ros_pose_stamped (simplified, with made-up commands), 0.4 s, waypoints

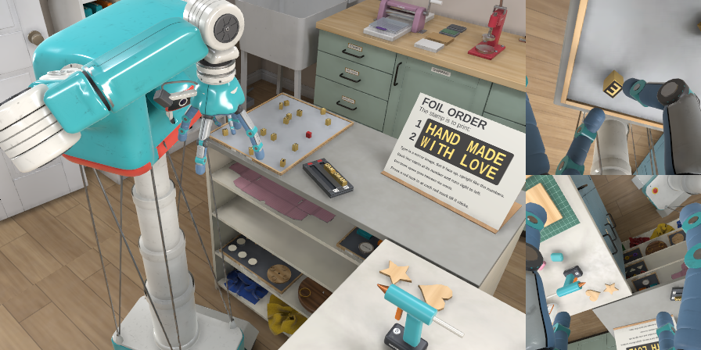R 380 -300 524, 0 0 -100, 0 100 0, 126, tips 0 -73 123, 72 0 123, 0 72 123, -72 0 123. L 17 458 60, 1 0 -100, 72 69 1, 27, tips 0 20 123, 96 0 109, 0 -20 124, -96 0 109. Base. Camera 699 -923 990, -29 74 -61, 93 36 1
right_pose: {position: {x: 0.3800, y: -0.2998, z: 0.5237}, orientation: {x: -0.001, y: -1.000, z: 0.000, w: 0.001}}
right_gripper: {position: 0.1261}
right_thumb: {thumb_x: 0.0000, thumb_y: -0.0726, thumb_z: 0.1232}
right_index: {index_x: 0.0724, index_y: 0.0000, index_z: 0.1233}
right_middle: {middle_x: 0.0000, middle_y: 0.0724, middle_z: 0.1233}
right_ring: {ring_x: -0.0724, ring_y: 0.0000, ring_z: 0.1233}
left_pose: {position: {x: 0.0167, y: 0.4577, z: 0.0597}, orientation: {x: 0.392, y: 0.920, z: 0.002, w: 0.003}}
left_gripper: {position: 0.0265}
left_thumb: {thumb_x: 0.0000, thumb_y: 0.0199, thumb_z: 0.1234}
left_index: {index_x: 0.0959, index_y: 0.0000, index_z: 0.1089}
left_middle: {middle_x: 0.0000, middle_y: -0.0201, middle_z: 0.1237}
left_ring: {ring_x: -0.0956, ring_y: 0.0000, ring_z: 0.1091}
base: {forward: 0.0000, left: 0.0000, turn_left: 0.000}

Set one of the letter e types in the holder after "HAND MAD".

right_pose: {position: {x: 0.3799, y: -0.2998, z: 0.5238}, orientation: {x: -0.001, y: -1.000, z: -0.001, w: 0.001}}
right_ring: {ring_x: -0.0723, ring_y: 0.0000, ring_z: 0.1233}
left_pose: {position: {x: 0.0149, y: 0.4582, z: 0.0562}, orientation: {x: 0.391, y: 0.920, z: 0.002, w: 0.002}}
left_gripper: {position: 0.0263}
left_index: {index_x: 0.0959, index_y: 0.0000, index_z: 0.1090}
left_middle: {middle_x: 0.0000, middle_y: -0.0202, middle_z: 0.1236}
left_ring: {ring_x: -0.0956, ring_y: 0.0000, ring_z: 0.1092}
base: {forward: 0.0000, left: 0.0001, turn_left: 0.000}
